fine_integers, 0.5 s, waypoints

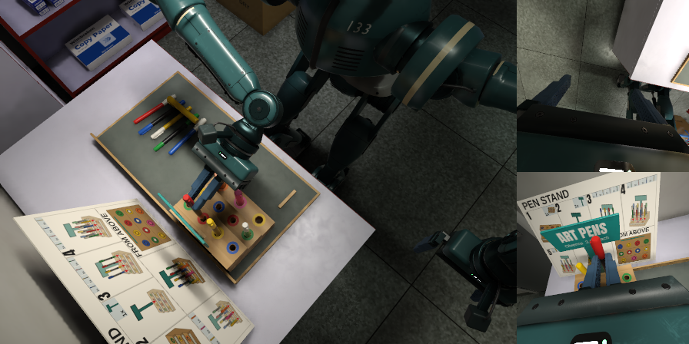R 566 58 219, 88 0 -48, 0 -100 0, 10. L 337 473 188, 0 0 -100, 0 -100 0, 110. Base. Camera 598 267 824, -24 -25 -94, -70 72 -2
56574,5773,21928,27007,6,16018,1034,33743,47346,18806,-31406,-33,-20,11000,0,0,0

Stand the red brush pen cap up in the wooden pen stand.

56676,5771,21178,27010,12,16007,28,33734,47333,18829,-31405,-32,-17,11000,-10,-12,0
